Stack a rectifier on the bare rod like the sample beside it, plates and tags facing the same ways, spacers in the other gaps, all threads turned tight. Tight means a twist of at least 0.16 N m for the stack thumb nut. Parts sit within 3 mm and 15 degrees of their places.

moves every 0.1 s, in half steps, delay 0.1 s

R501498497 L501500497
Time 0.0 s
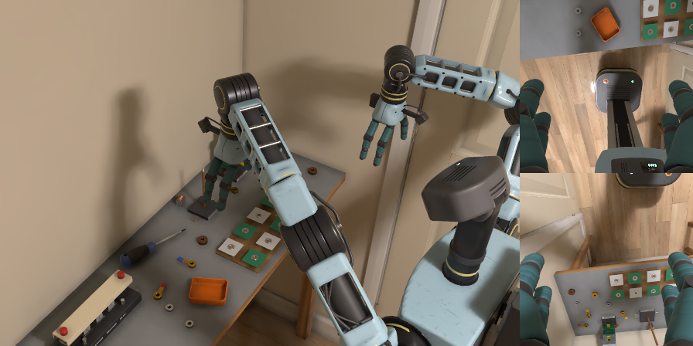C541 R582751568500600500439500421112t519434631i519566631m481566631r481434631e655712552 L494733507500600500561500579112t519566631i519434631m481434631r481566631e529711447

R501494497 L501496497
R501484497e498484501 L501484497e499486503
R501466497e498466501 L502466496e500468500
R502450496e497450499 L501448494e498452501
R502436496e496444498 L501436494e499452510
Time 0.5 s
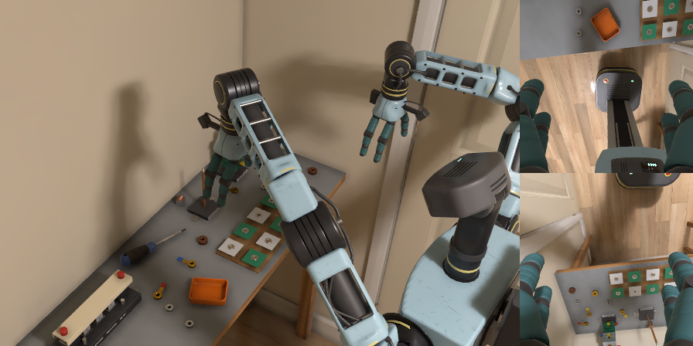C541 R582747568500600500439500421112t519434631i519566631m481566631r481434631e655710552 L494729507500600500561500579112t519566631i519434631m481434631r481566631e529709447

R501432494e493442497 L501434494e500454514
R499438496e494444499 L501440497e501454512
R501446497e496446501 L501448497e499452506
R501448497e498448501 L501450497e499450503
R501450497e498448501 L502450496e498448501
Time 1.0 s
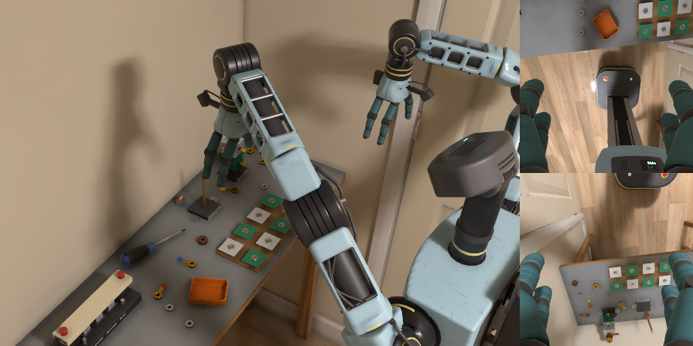C541 R582734568500600500439500421112t519434631i519566631m481566631r481434631e655698552 L494716507500600500561500579112t519566631i519434631m481434631r481566631e529698448

R501448497e498448501 L502448496e498450501
R501450497e498448501 L502450496e497450499
R501458497e499450503 L499458496e497446492
R501474497e501464504 L501474497e497458492
Le498478494
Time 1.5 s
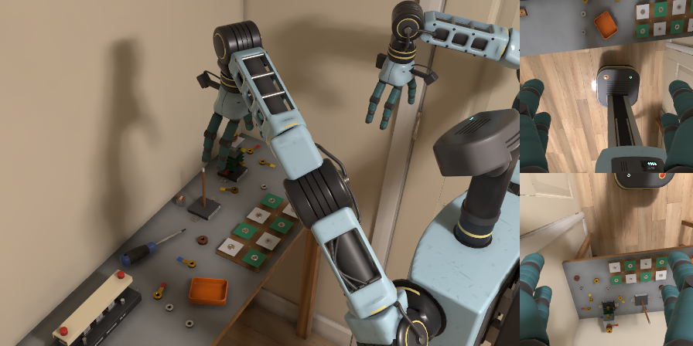C541 R582724568500600500439500421112t519434631i519566631m481566631r481434631e655687552 L494706507500600500561500579112t519566631i519434631m481434631r481566631e529686448

hold
hold
hold
hold
B501501500
B507506503
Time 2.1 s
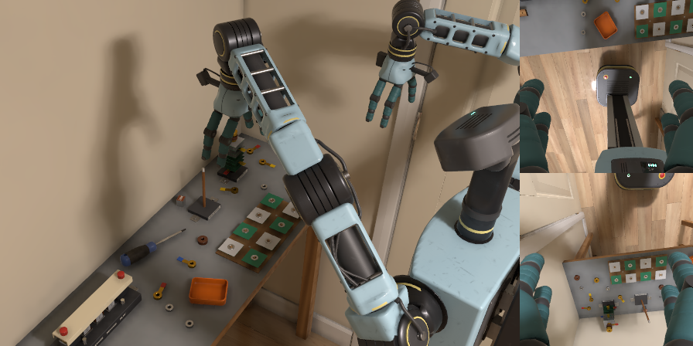C541 R582724568500600500439500421112t519434631i519566631m481566631r481434631e655684552 L494705507500600500561500579112t519566631i519434631m481434631r481566631e529683447

B516515507
B526525511
B534534514
L486504493 B540540516
B544544518
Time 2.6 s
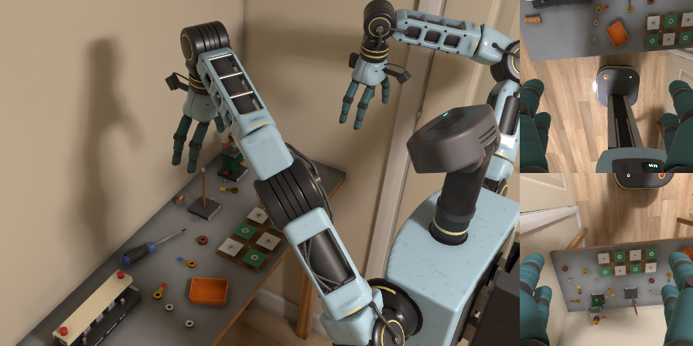C541 R562723565500600500442500419112t519434631i519566631m481566631r481434631e638684551 L476705501500600500558500581112t519566631i519434631m481434631r481566631e515683443

B546545519
B546545519
B542541517
B536536515
B529528512
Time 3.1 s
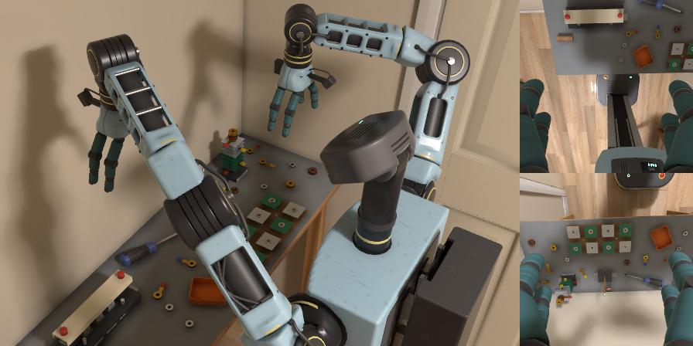C541 R522724557500600500447500415112t519434631i519566631m481566631r481434631e600684549 L440705487500600500553500585112t519566631i519434631m481434631r481566631e484683432

B520520509
B510510504
hold
hold
hold
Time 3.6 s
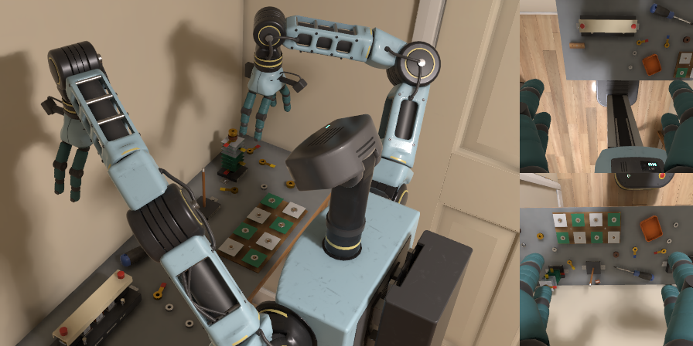C541 R510723553500600500449500414112t519434631i519566631m481566631r481434631e585685547 L430705482500600500551500586112t519566631i519434631m481434631r481566631e472683426

hold
hold
hold
hold
hold
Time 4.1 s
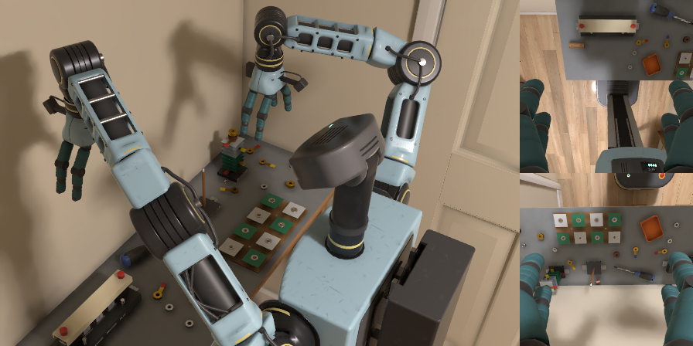C541 R510724554500600500449500414112t519434631i519566631m481566631r481434631e585684547 L430705483500600500551500586112t519566631i519434631m481434631r481566631e472683427

hold
hold
hold
hold
R498500494498500501500
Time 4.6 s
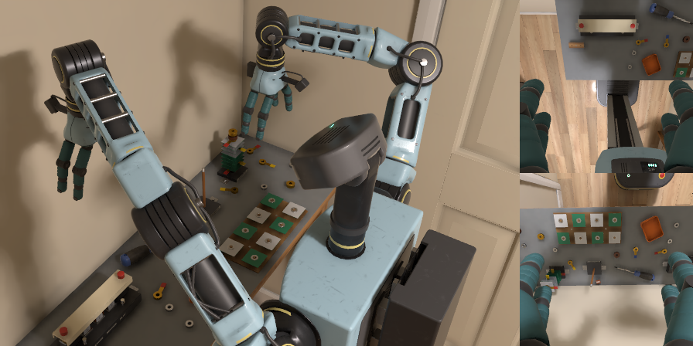C541 R510724554500600500449500414112t519434631i519566631m481566631r481434631e585684547 L431705483500600500551500586112t519566631i519434631m481434631r481566631e472683427

R492504491493496507500
R476512482481492518500
R458518473466486532500
R441518462453484548500
R427508455441484563500e521568553
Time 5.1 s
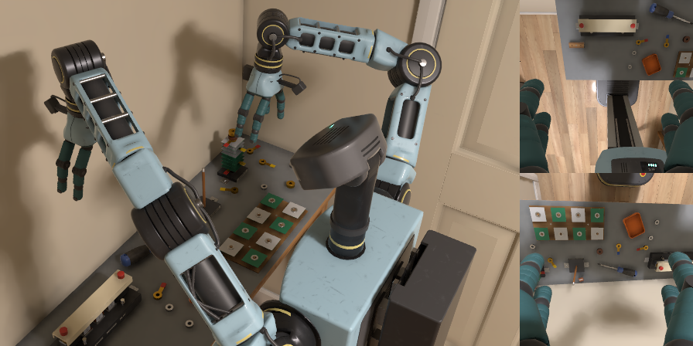C541 R505726550489598486455483413112t519434631i519566631m481566631r481434631e586687550 L431705482500600500551500586112t519566631i519434631m481434631r481566631e472683427

R416490453430490578500e526586557
R410462462419498591500e529604558
R411432485411512601500
R421408529405530607500
R441398588400554606500
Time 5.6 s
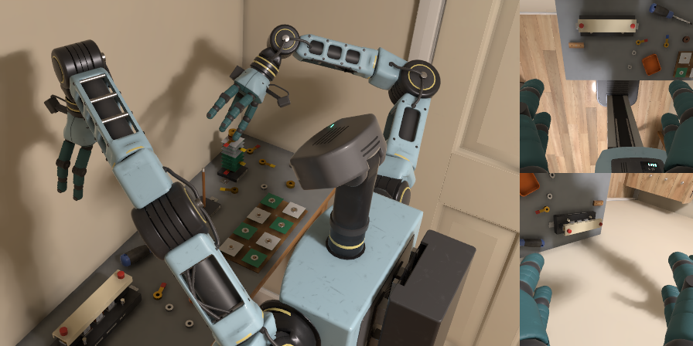C541 R485719542440554441489421440112t519434631i519566631m481566631r481434631e591706561 L431705483500600500551500586112t519566631i519434631m481434631r481566631e472683427

R469410655395576599500
R504448719390596583500e553680493
R543514762387610561500e549682469
R581598783382616536500e552678444
R613684766379614509500
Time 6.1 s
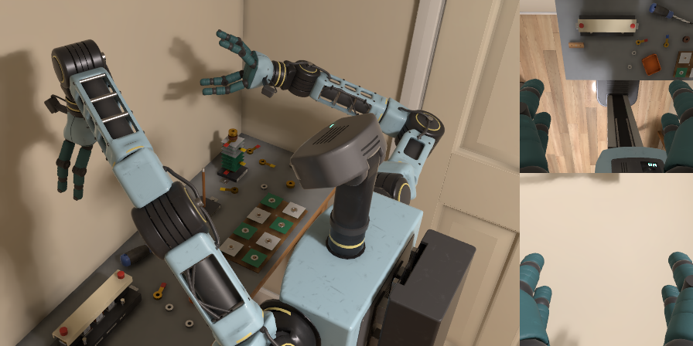C541 R482705583406467488532406506112t519434631i519566631m481566631r481434631e601741564 L431705483500600500551500586112t519566631i519434631m481434631r481566631e472683427

R637758719376604487500e544656401
R648790656371588476500e533638391
R643772592369570480500e518612401
R627726543369556491500e502584420
R607682505377550503500e492564438
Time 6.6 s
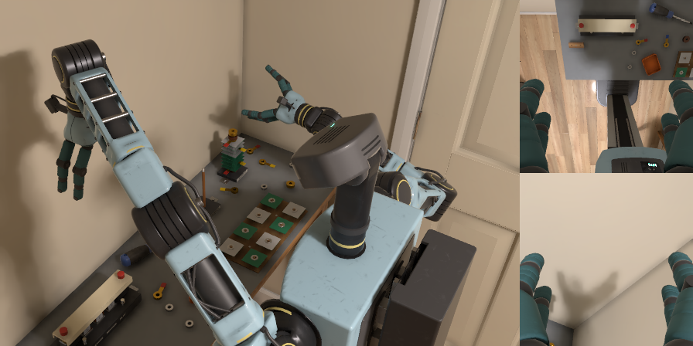C541 R511759625426506567547434558112t519434631i519566631m481566631r481434631e610772545 L431705483500600500551500586112t519566631i519434631m481434631r481566631e472683427

R589652479389544507500e488550450
R574628460403538507500e487542458
R560604453418530504500e488534467
R545578453435524503500e488526474
R531554460452516501500e492516484
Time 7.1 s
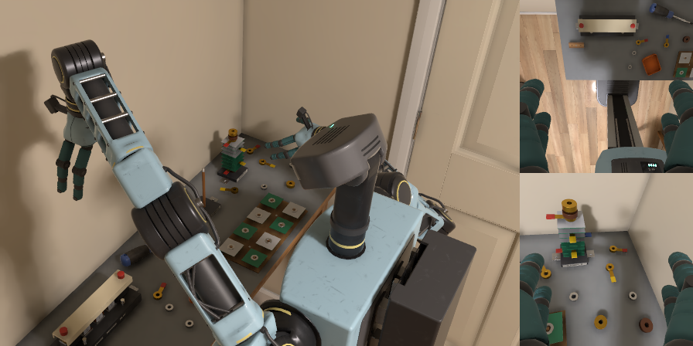C541 R529790620444554563568487572112t519434631i519566631m481566631r481434631e609783532 L431705483500600500551500586112t519566631i519434631m481434631r481566631e472683427

R519532471471510500500
R509514484486506500500
hold
hold
hold
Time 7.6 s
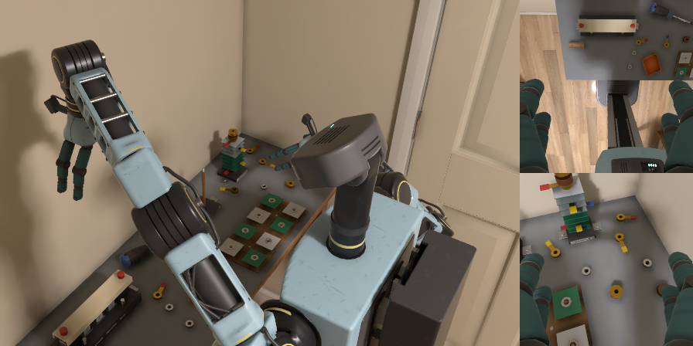C541 R532796616448564556573500568112t519434631i519566631m481566631r481434631e608786530 L431705483500600500551500586112t519566631i519434631m481434631r481566631e472683427

hold
hold
R502496496
R501496494
R501496494
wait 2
Rt500506500i500494500m500494500r500506500
Rt500512500i500488500m500488500r500512500
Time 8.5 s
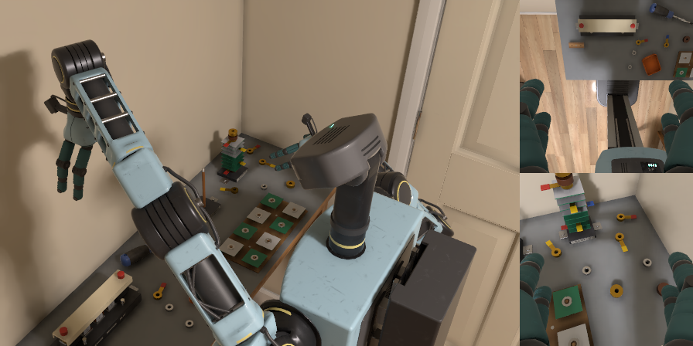C541 R532796615448564556573500568112t519434631i519566631m481566631r481434631e608786530 L431705483500600500551500586112t519566631i519434631m481434631r481566631e472683427

Rt500512500i500488500m500488500r500511500
Rt500511500i500489500m500489500r500511500
Rt500511500i500489500m500489500r500511500
Rt500511500i500489500m500489500r500511500
Rt500511500i500489500m500489500r500511500
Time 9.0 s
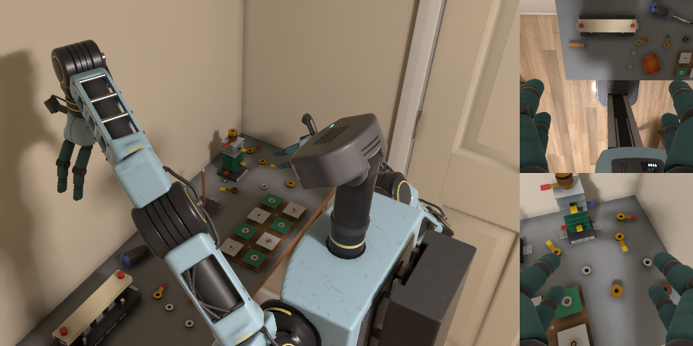C541 R532796615448564556573500568083t519451631i519550632m481550632r481450632e608786530 L431705483500600500551500586112t519566631i519434631m481434631r481566631e472683427

Rt500511500i500489500m500489500r500510500
Rt500511500i500489500m500489500r500511500
Rt500512500i500489500m500489500r500511500
Rt500505500i500489500m500489500r500511500
Rt500504499i500494499m500495499r500505499
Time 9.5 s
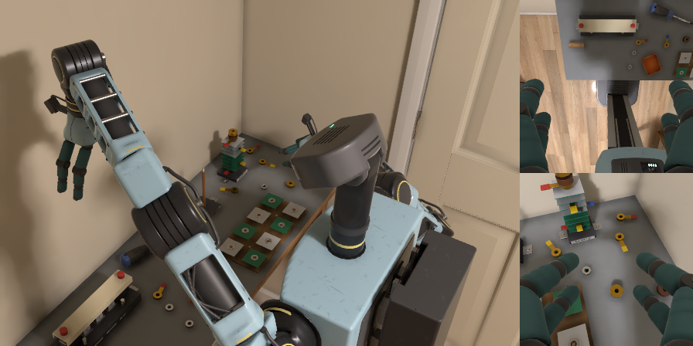C541 R532796615448564556573500568049t519469632i519534632m481534632r481465632e608786530 L431705483500600500551500586112t519566631i519434631m481434631r481566631e472683427

Ri500498499
Rt500507498i500493498m500493498r500507498
Rt500501500i500498500m500498500r500503500
Rt500504500i500492499m500492499r500508499
Rt500498501i500501501m500501501r500499501
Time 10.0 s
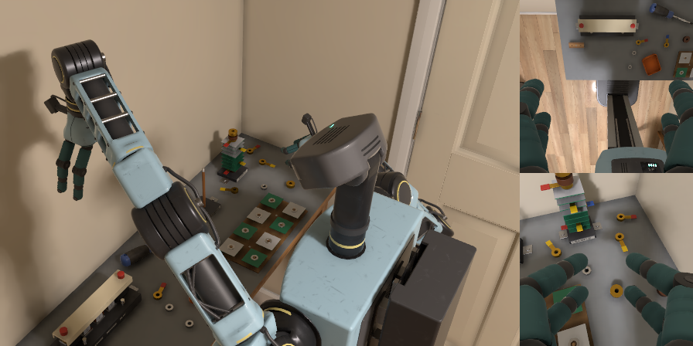C541 R532796615448564556573500568033t519476630i519525630m481526630r481474630e608786530 L431705483500600500551500586112t519566631i519434631m481434631r481566631e472683427

hold
hold
hold
hold
Ri500501500
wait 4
R502500499
R507508507503512501500
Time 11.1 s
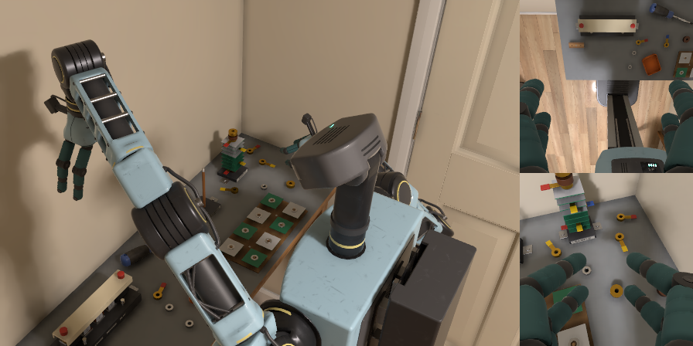C541 R532796615448564556573500568036t519474631i519526631m481526631r481473631e608786530 L431705483500600500551500586112t519566631i519434631m481434631r481566631e472683427

R515518519504528502500
R528536539508552504500
R539550555511572505500
R547562567513586506500
R551568572516594506500e384558481
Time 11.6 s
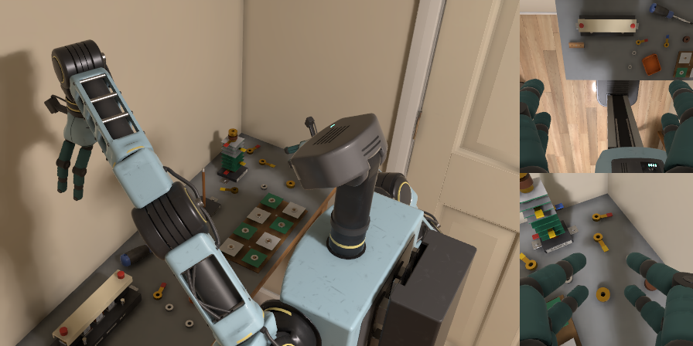C541 R536801622462561569588500548036t519474631i519527631m481526631r481473631e603791526 L431705483500600500551500586112t519566631i519434631m481434631r481566631e472683427

R547568570517596503500e370548493
R542564566516592499500e367530510
R532550551515574497500
R522536536512554497500
R515518519508532497500
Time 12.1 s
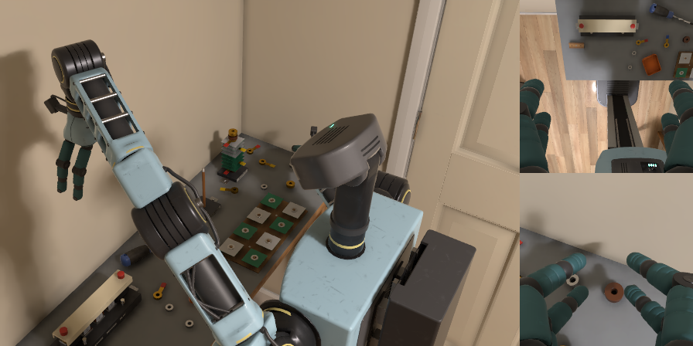C541 R547816638514553584599500484037t519474631i519527631m481526631r481473631e578800526 L431705483500600500551500586112t519566631i519434631m481434631r481566631e472683427

hold
hold
R501498497
hold
R501500497
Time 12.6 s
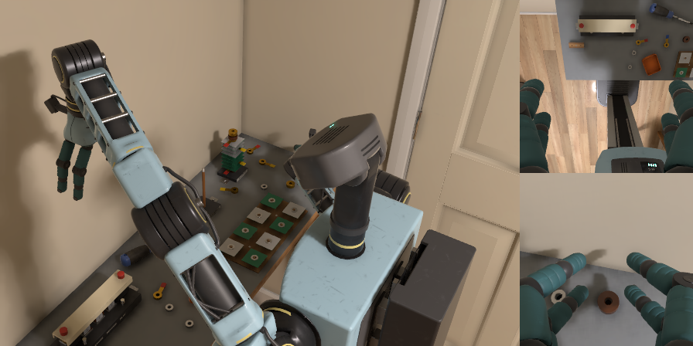C541 R549818640526550583595500470037t519474631i519527631m481526631r481473631e571799528 L431705483500600500551500586112t519566631i519434631m481434631r481566631e472683427

R503510498
R505524497
R505532497
R505532497
R503522498
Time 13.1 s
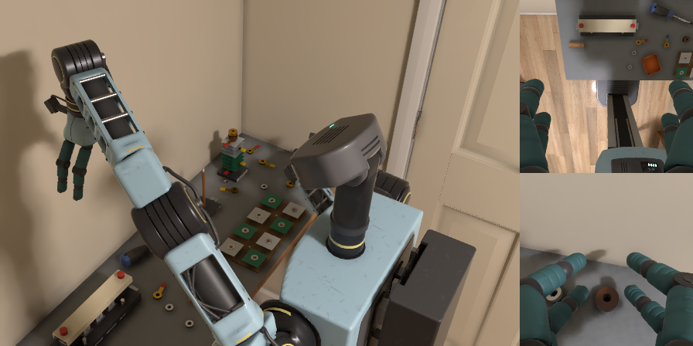C541 R550822640526550583595500470037t519474631i519527631m481526631r481473631e571800527 L431705483500600500551500586112t519566631i519434631m481434631r481566631e472683427

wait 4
R501498497
hold
R501500497
R501502497
hold
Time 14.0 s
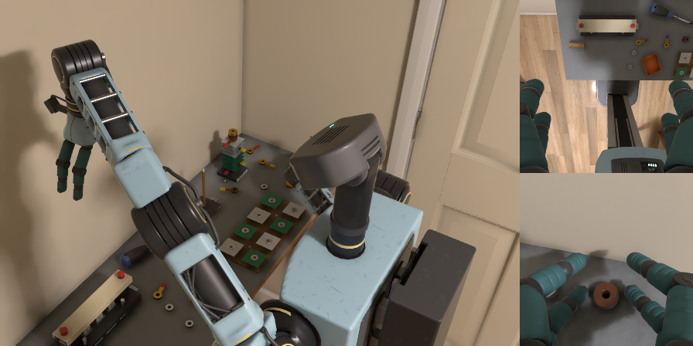C541 R550825640526550583595500470037t519474631i519527631m481526631r481473631e571800527 L431705483500600500551500586112t519566631i519434631m481434631r481566631e472683427

R501502497
hold
R501502497
hold
R501502497
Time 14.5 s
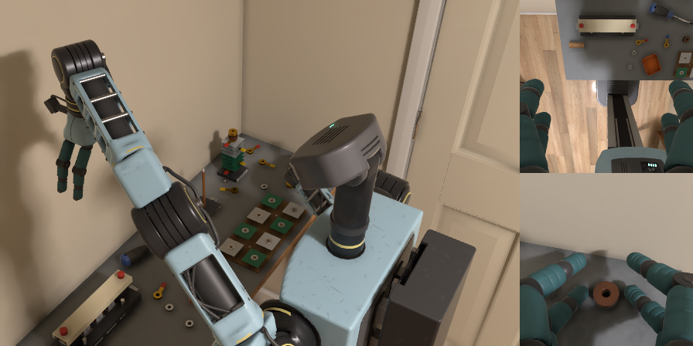C541 R550826640526550583595500470037t519474631i519527631m481526631r481473631e571800526 L431705483500600500551500586112t519566631i519434631m481434631r481566631e472683427

R501502497
hold
R501502497
hold
R501502497
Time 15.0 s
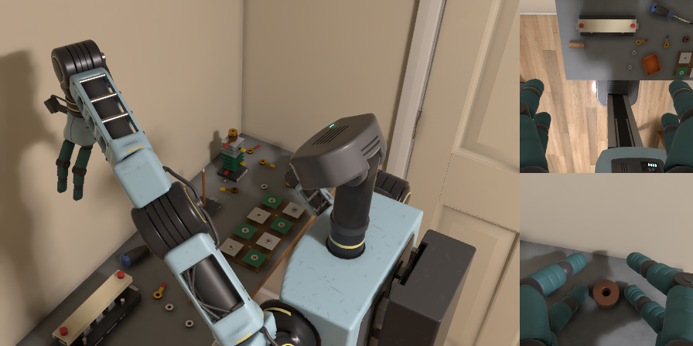C541 R550827640526550583595500470037t519474631i519527631m481526631r481473631e571800526 L431705483500600500551500586112t519566631i519434631m481434631r481566631e472683427

R501502497
hold
R501498497
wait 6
R502498499
R503496498498502501500r500500499
hold
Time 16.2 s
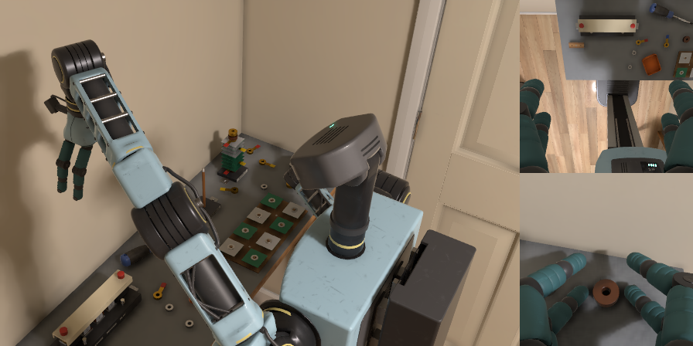C541 R550827640526550583595500470037t519474631i519527631m481526631r481473631e571800526 L431705483500600500551500586112t519566631i519434631m481434631r481566631e472683427

hold
hold
Rm500494500r500505501
Rm500495501r500504502
Rm500495500r500504501
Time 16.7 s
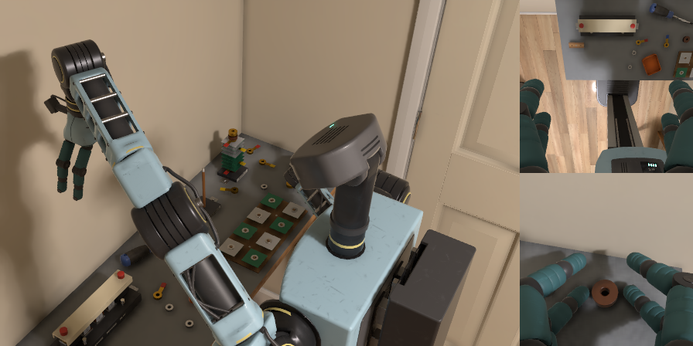C541 R550826640526551582595500469037t519474631i519527631m481524631r481475631e571800526 L431705483500600500551500586112t519566631i519434631m481434631r481566631e472683427

Rm500494500r500505500
Rm500493500r500506500
Rr500506500
Rm500493499r500506500
Rm500492498r500508499
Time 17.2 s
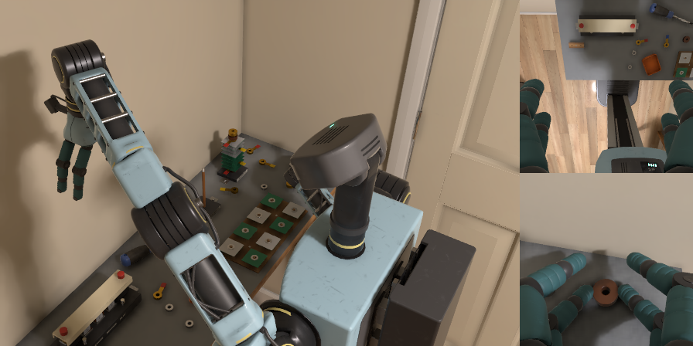C541 R550826640526551582595500469037t519474631i519527631m481519633r481479633e571800526 L431705483500600500551500586112t519566631i519434631m481434631r481566631e472683427

hold
hold
R501486497
R498470497
R488446489500494500500
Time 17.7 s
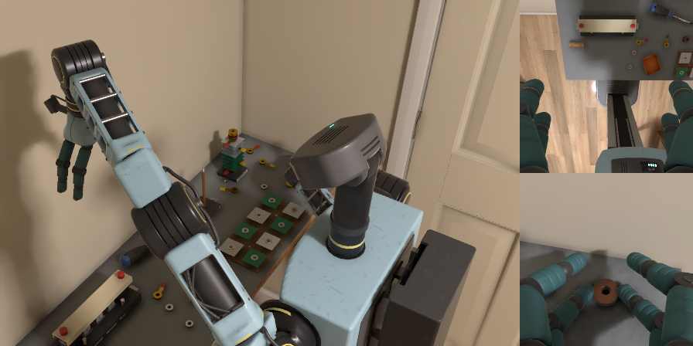C541 R550826640526551582595500469037t519474631i519527631m481519633r481479633e571800526 L431705483500600500551500586112t519566631i519434631m481434631r481566631e472683427

R472430476500486500500
R439428452500472500500e517506479
R408432431500458500500e523508470
R384436416501448502500e527508468
R375438410501442502500e524506474
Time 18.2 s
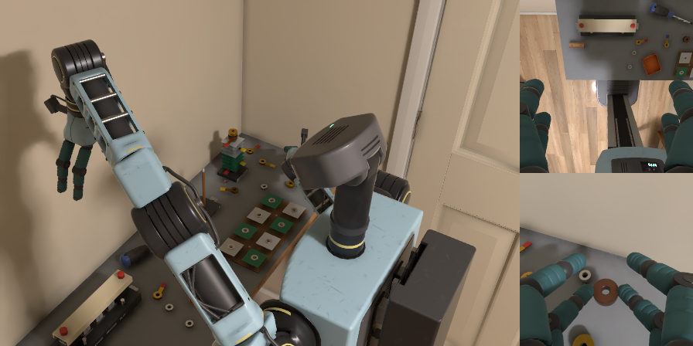C541 R539812632512551585599500487037t519474631i519527631m481519633r481479633e573801523 L431705483500600500551500586112t519566631i519434631m481434631r481566631e472683427

R374440409501440502500e521502484
R374442409500440500500e516500494
R373442407500440500500e509498506
R371440408500440500500e502496518
R371440408501440502500e493494526
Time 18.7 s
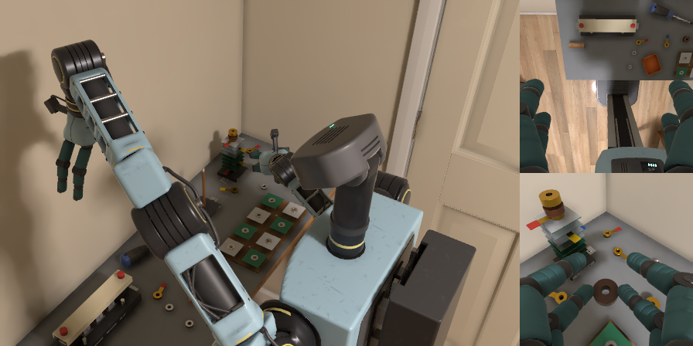C541 R511799612475551582596500529037t519474631i519527631m481519633r481479633e577802520 L431705483500600500551500586112t519566631i519434631m481434631r481566631e472683427

R372440410501440502500e485490534
R379444413501442502500e477490537
R388446419501446502500e470488542
R410456433500456500500
R432466449498466501500
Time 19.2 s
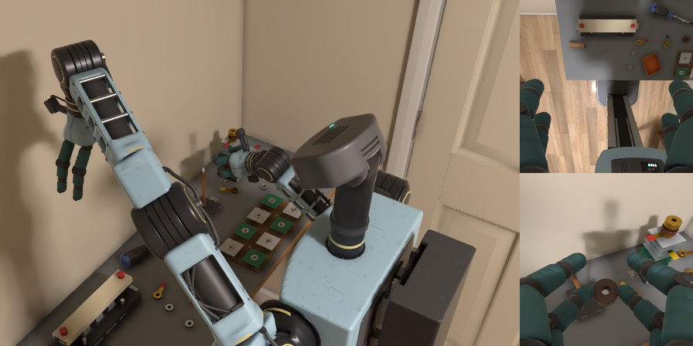C541 R484788594444550566576500565037t519474631i519527631m481519633r481479633e574800526 L431705483500600500551500586112t519566631i519434631m481434631r481566631e472683427

R461480471
R483490485
hold
R501498497501498502500
hold
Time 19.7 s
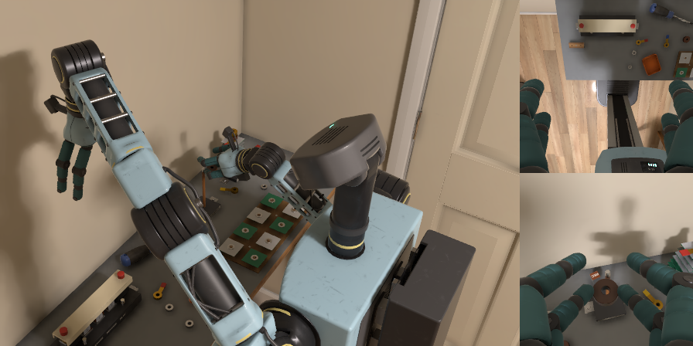C541 R477784588436550559568500573037t519474631i519527631m481519633r481479633e570799530 L431705483500600500551500586112t519566631i519434631m481434631r481566631e472683427

hold
hold
R485502517
R470506534
R463510539
R470510530
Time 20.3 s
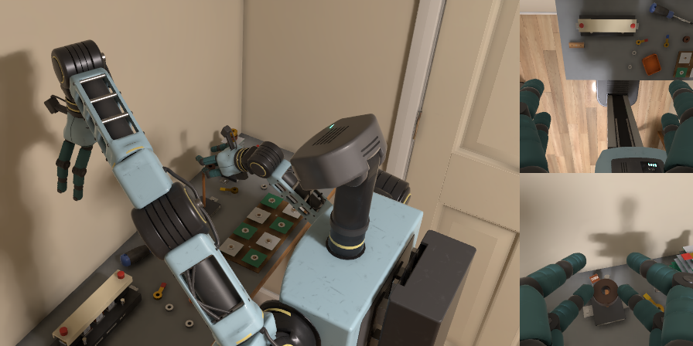C541 R475785591436550558568500574037t519474631i519527631m481519633r481479633e568798531 L431705482500600500551500586112t519566631i519434631m481434631r481566631e472683427

R482510517
R492508506
R499508498
R501510497
R501512497
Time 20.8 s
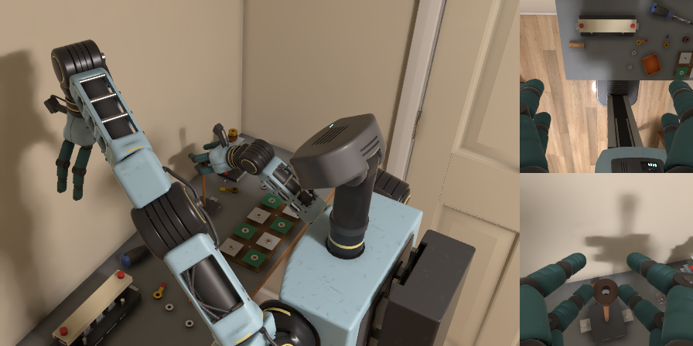C541 R470787595436550558568500574037t519474631i519527631m481519633r481479633e565797532 L431705483500600500551500586112t519566631i519434631m481434631r481566631e472683427

R502516499
R502520499e509500499
R502530499
R501556497
R501584497
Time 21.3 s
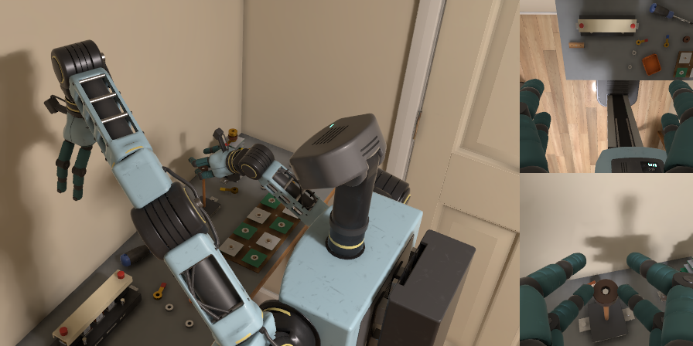C541 R470791596436550558568500574037t519474631i519527631m481519633r481479633e566798531 L431705483500600500551500586112t519566631i519434631m481434631r481566631e472683427

R501602497
R501608497e517510474
R502608499
R502604499
R501578497
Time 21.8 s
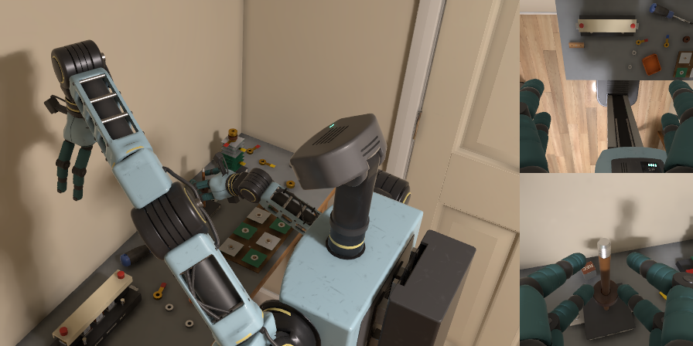C541 R470812596436550558568500574037t519474631i519527631m481519633r481479633e570800525 L431705483500600500551500586112t519566631i519434631m481434631r481566631e472683427

R501546497
R501518497
hold
hold
hold
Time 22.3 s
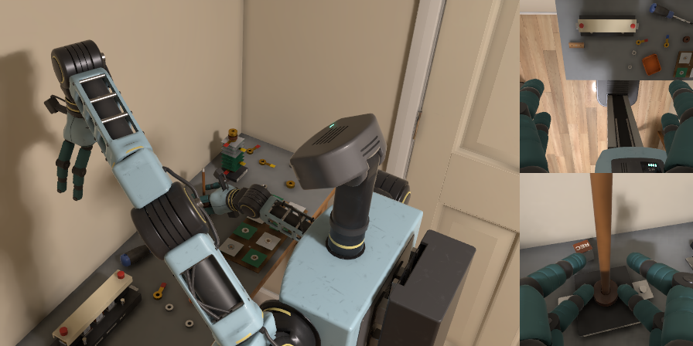C541 R470823595436550558568500574037t519474631i519527631m481519633r481479633e570801523 L431705483500600500551500586112t519566631i519434631m481434631r481566631e472683427

R502500499m500494499r500506499
Rm500498500r500502500
Rt500499500i500501500m500501500r500499500
R501496497t500496500i500504500m500503500r500497500
R507482493t500494500i500506500m500505499r500495499
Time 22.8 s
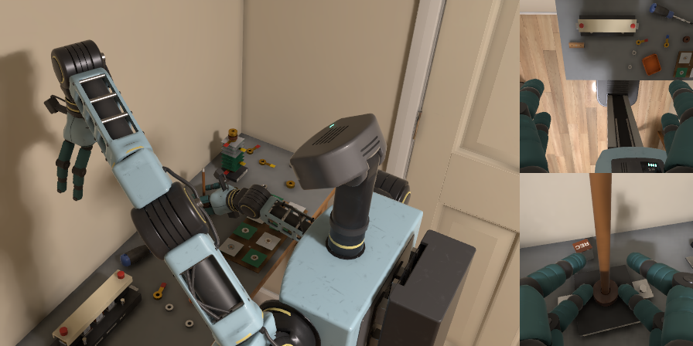C541 R470823595436550558568500574037t519473631i519527631m481520633r481478634e571801523 L431705483500600500551500586112t519566631i519434631m481434631r481566631e472683427

R515464483t500496500i500504500m500513498r500488498
R542446458502498499500t500499500i500501500m500510499r500492498e544500487
R557438431502492499500t500501500i500499500m500506499r500496499e573498480
R537454401500466500500m500501499r500500499
R498476381500436500500
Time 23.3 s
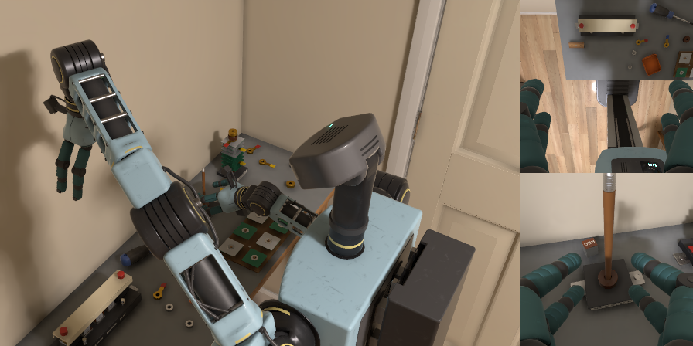C541 R477814588435550557565500576045t519469631i519531631m481531632r481469632e577801520 L431705483500600500551500586112t519566631i519434631m481434631r481566631e472683427

R459498371500412500500m500499500
R441510369500404500500
R438514371497400499500
R439514372497400499500
R442514377497402499500
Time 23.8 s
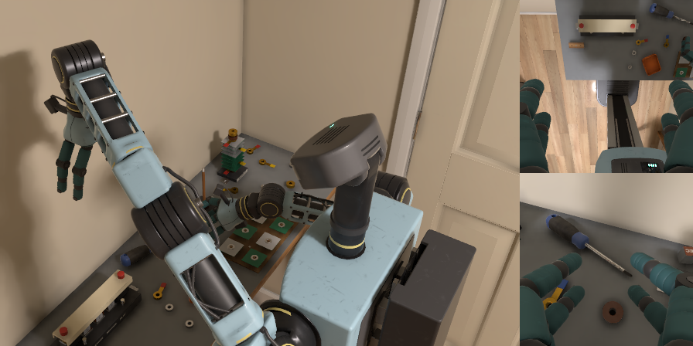C541 R467814559414550507507499600044t519470631i519530631m481530631r481469631e590791537 L431705483500600500551500586112t519566631i519434631m481434631r481566631e472683427

R443514382499404498500e411468564
R439512380500402500500
R436508375498400501500
R436506375498404501500
R439504384498410501500
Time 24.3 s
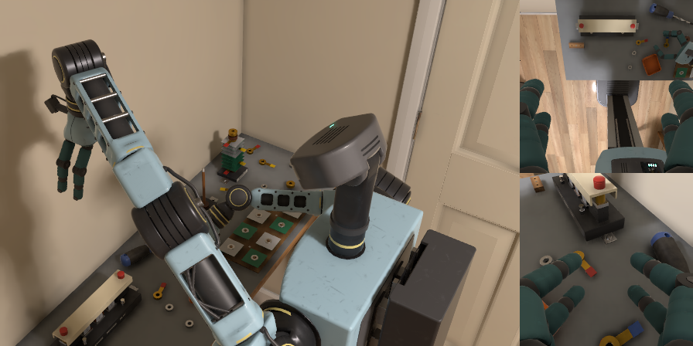C541 R454818532431551448440500580044t519470631i519530631m481530631r481469631e571785550 L431705483500600500551500586112t519566631i519434631m481434631r481566631e472683427

R453502404498428501500
R468502430500446500500
R482500459500470500500
hold
hold
